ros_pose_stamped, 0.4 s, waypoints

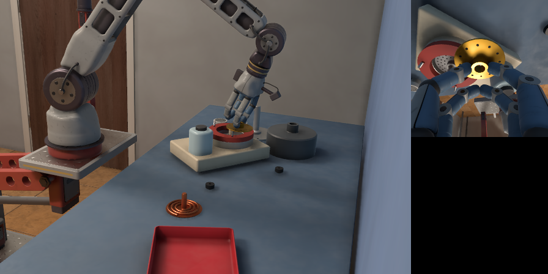R 777 116 147, -35 6 -94, -17 -99 0, 20, tips 19 -17 147, 18 19 146, -18 6 143, -18 -6 143. Camera 1111 -1125 551, -30 89 -34, 94 34 4
pose: {position: {x: 0.7769, y: 0.1164, z: 0.1465}, orientation: {x: -0.980, y: 0.082, z: 0.179, w: 0.014}}
gripper: {position: 0.0197}
thumb: {thumb_x: 0.0185, thumb_y: -0.0172, thumb_z: 0.1465}
index: {index_x: 0.0184, index_y: 0.0185, index_z: 0.1464}
middle: {middle_x: -0.0184, middle_y: 0.0064, middle_z: 0.1428}
ring: {ring_x: -0.0184, ring_y: -0.0060, ring_z: 0.1428}

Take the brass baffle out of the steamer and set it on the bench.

pose: {position: {x: 0.8217, y: 0.0398, z: 0.1246}, orientation: {x: -0.980, y: 0.082, z: 0.178, w: 0.012}}
gripper: {position: 0.0046}
thumb: {thumb_x: 0.0185, thumb_y: -0.0057, thumb_z: 0.1418}
index: {index_x: 0.0184, index_y: 0.0016, index_z: 0.1394}
middle: {middle_x: -0.0184, middle_y: 0.0014, middle_z: 0.1404}
ring: {ring_x: -0.0184, ring_y: -0.0010, ring_z: 0.1404}
